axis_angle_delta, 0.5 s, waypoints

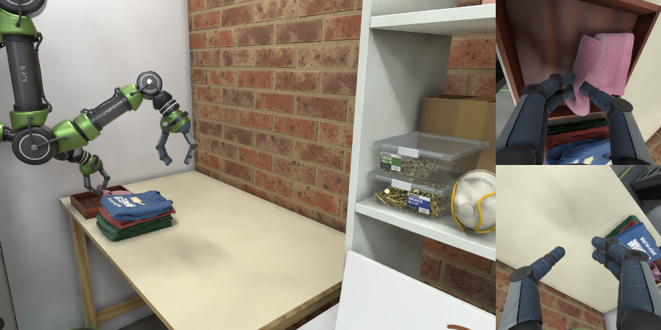R 427 -314 297, 0 0 -100, -76 65 0, 40, tips 0 -29 145, 12 28 147, -12 28 146. L 311 207 72, 24 0 -97, 97 8 24, 2, tips 0 8 144, 12 -12 146, -12 -10 145. Base. Camera -39 -1336 587, 56 78 -27, 81 -58 0

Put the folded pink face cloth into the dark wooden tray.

right position: 0.0 0.0 0.0; gripper: 4.0; thumb: 0.0 0.0 0.0; index: 0.0 0.0 0.0; middle: 0.0 0.0 0.0
left position: -1.3 0.0 -0.8; rotation: -0.72 -0.34 -0.61 0.9; gripper: 0.0; thumb: 0.0 -2.8 -1.8; index: 0.0 2.2 -1.1; middle: 0.0 2.2 -1.1
base: 0.0 0.0 0.0
